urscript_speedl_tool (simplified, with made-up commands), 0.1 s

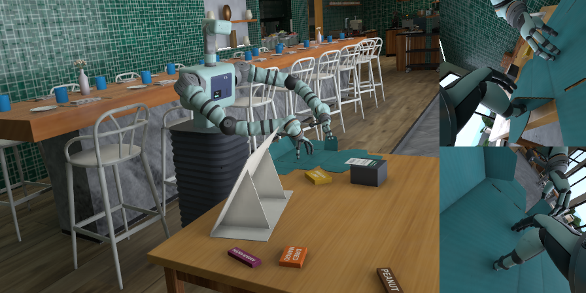R 352 628 2020, 1 100 0, 76 0 65, 75, tips 12 -2 105, 17 81 106, 4 90 105. L 501 580 2090, 21 85 -49, 23 45 86, 35, tips 13 -15 104, 18 -63 105, 4 -63 105. Base. Camera 642, -3 26 96, 100 10 0

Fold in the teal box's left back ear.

right: speedl(in_tool([0.000, 0.000, 0.000, 0.00, 0.00, 0.00]), a=5)
right: rq_move(65)
right: set_thumb([0.000, 0.000, 0.000])
right: set_index([0.000, 0.000, 0.000])
right: set_middle([0.000, 0.000, 0.000])
left: speedl(in_tool([0.068, -0.117, 0.045, -0.36, 0.00, 0.06]), a=5)
left: rq_move(153)
left: set_thumb([0.000, 0.000, 0.000])
left: set_index([0.000, 0.000, 0.000])
left: set_middle([0.000, 0.000, 0.000])
set_base([0.000, 0.000, 0.00])
